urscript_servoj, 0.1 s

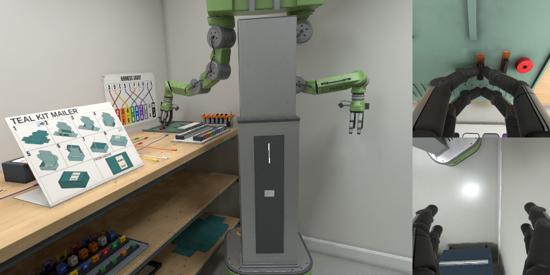R joints 98 -47 71 75 138 122 67, 40 -478 37, 0 0 -100, 89 -46 0, 126, tips 18 -74 147, 18 74 147, -18 74 147, -18 -74 147. L joints 45 12 39 45 24 -98 -39, 459 605 42, 11 24 -97, -91 41 0, 1, tips 18 6 147, 18 -10 147, -18 -6 145, -18 6 145. Torso joints 808. Base. Camera -1508 200 370, 97 6 -22, 5 -100 -5
servoj([1.7140, -0.8213, 1.2357, 1.3003, 2.4083, 2.1260, 1.1777]) # right
rq_move(0) # right
set_thumb([0.018, -0.074, 0.147]) # right
set_index([0.018, 0.074, 0.147]) # right
set_middle([-0.018, 0.074, 0.147]) # right
set_ring([-0.018, -0.074, 0.147]) # right
servoj([0.7789, 0.2037, 0.6802, 0.7889, 0.4270, -1.7133, -0.6801]) # left
rq_move(254) # left
set_thumb([0.018, 0.006, 0.147]) # left
set_index([0.018, -0.010, 0.147]) # left
set_middle([-0.018, -0.006, 0.145]) # left
set_ring([-0.018, 0.006, 0.145]) # left
set_torso([0.808])
set_base([0.000, 0.000, 0.0000])

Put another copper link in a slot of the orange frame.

servoj([0.7794, 0.1997, 0.6997, 0.7934, 0.4387, -1.7407, -0.6712]) # left
rq_move(255) # left
set_thumb([0.018, -0.005, 0.141]) # left
set_index([0.018, 0.007, 0.139]) # left
set_middle([-0.018, 0.007, 0.139]) # left
set_ring([-0.018, -0.007, 0.140]) # left
